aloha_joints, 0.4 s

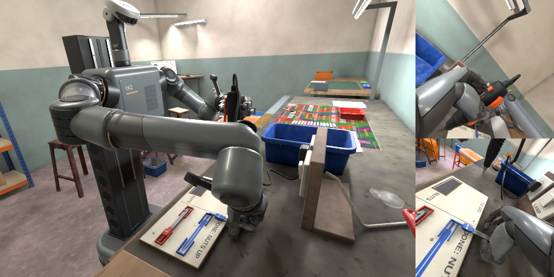R joints 70 57 -67 56 123 -80 -71, 639 -301 -1, -13 -3 -99, 14 99 -5, 10, tips 17 28 108, 26 65 109, 6 44 75, -13 41 67. L joints 34 34 -47 120 -2 -31 138, 553 -99 221, 14 -99 -2, -99 -14 -1, 40, tips 16 -18 124, 26 -75 124, 6 -75 125, -13 -39 59. Torso joints 500. Base. Camera 751 -664 370, -42 83 -37, 90 43 -5
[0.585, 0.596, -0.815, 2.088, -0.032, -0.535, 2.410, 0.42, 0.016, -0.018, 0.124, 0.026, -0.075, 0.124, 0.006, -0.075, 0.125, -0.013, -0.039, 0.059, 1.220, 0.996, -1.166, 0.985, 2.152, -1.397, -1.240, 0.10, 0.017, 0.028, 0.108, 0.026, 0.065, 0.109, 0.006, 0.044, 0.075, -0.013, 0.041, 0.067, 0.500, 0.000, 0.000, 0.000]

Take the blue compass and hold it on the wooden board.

[0.585, 0.596, -0.814, 2.089, -0.034, -0.535, 2.410, 0.26, 0.019, -0.036, 0.121, 0.025, -0.065, 0.123, 0.006, -0.067, 0.123, -0.013, -0.039, 0.058, 1.219, 0.998, -1.167, 0.990, 2.152, -1.395, -1.239, 0.10, 0.017, 0.028, 0.107, 0.026, 0.065, 0.110, 0.006, 0.044, 0.075, -0.013, 0.041, 0.067, 0.500, 0.000, 0.000, 0.000]
